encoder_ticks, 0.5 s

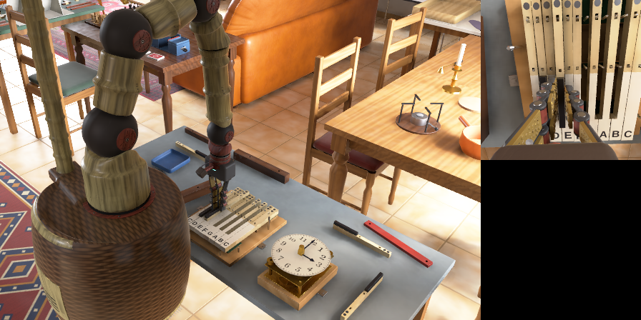R joints -10 19 51 104 5 6 -4, 407 68 74, -1 1 -100, 14 -99 -1, 10. Torso joints 342. Base. Camera -385 -969 1095, 54 64 -54, 77 -64 2
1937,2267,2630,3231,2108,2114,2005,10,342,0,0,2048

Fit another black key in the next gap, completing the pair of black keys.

1937,2278,2640,3219,2119,2104,1994,0,342,0,0,2048
